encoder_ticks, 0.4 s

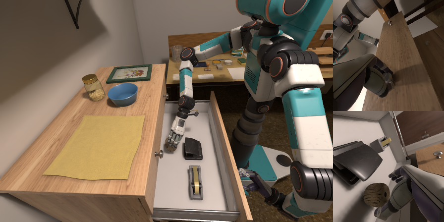R joints 76 16 -112 96 25 -33 19, 466 128 92, 44 -1 -90, 1 100 0, 93, tips 15 -7 122, 21 100 120, 4 102 123, -12 102 120, -28 100 99. L joints 11 61 -109 73 59 107 -86, 178 350 65, 100 -1 -5, -1 91 -42, 16, tips 16 -33 121, 23 -64 123, 3 -63 122, -12 -58 120, -28 -60 108. Torso joints 312. Camera 420 696 796, 10 -75 -65, -99 -6 -8
2907,2225,773,3139,2329,1671,2263,93,15,-7,122,21,100,120,4,102,123,-12,102,120,-28,100,99,2168,2740,813,2877,2717,3270,1072,16,16,-33,121,23,-64,123,3,-63,122,-12,-58,120,-28,-60,108,312

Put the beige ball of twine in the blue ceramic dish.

2868,2201,766,3044,2318,1730,2245,81,15,0,122,21,97,121,4,93,123,-12,94,120,-28,94,102,2164,2743,811,2879,2717,3274,1071,1,21,-70,99,20,-38,113,4,-51,117,-12,-58,120,-28,-60,108,312
